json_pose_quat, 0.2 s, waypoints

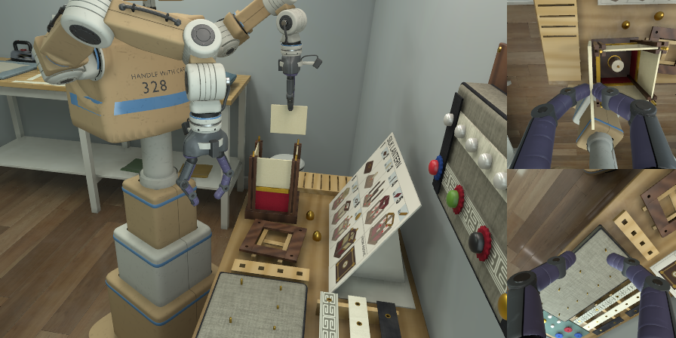R 480 -237 251, -1 0 -100, 29 96 0, 36, tips 0 -26 146, 0 26 146. L 348 239 314, 5 3 -100, 52 -85 0, 0, tips 0 8 145, 0 -7 146. Base. Camera 1013 -746 668, -57 70 -43, 77 64 3
{"right": {"position": [0.480, -0.237, 0.251], "rotation": [0.003, -0.145, -0.989, 0.000], "gripper": 0.036, "thumb": [0.000, -0.026, 0.146], "index": [0.000, 0.026, 0.146]}, "left": {"position": [0.348, 0.239, 0.314], "rotation": [0.008, -0.962, -0.272, -0.030], "gripper": 0.000, "thumb": [0.000, 0.008, 0.145], "index": [0.000, -0.007, 0.146]}, "base": [0.000, 0.000, 0.000]}

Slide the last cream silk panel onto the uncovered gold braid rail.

{"right": {"position": [0.481, -0.237, 0.252], "gripper": 0.035, "thumb": [0.000, -0.027, 0.146]}, "left": {"position": [0.338, 0.212, 0.314], "rotation": [0.002, -0.954, -0.299, -0.024], "gripper": 0.001, "thumb": [0.000, -0.003, 0.140], "index": [0.000, 0.010, 0.138]}, "base": [0.000, 0.000, -0.001]}
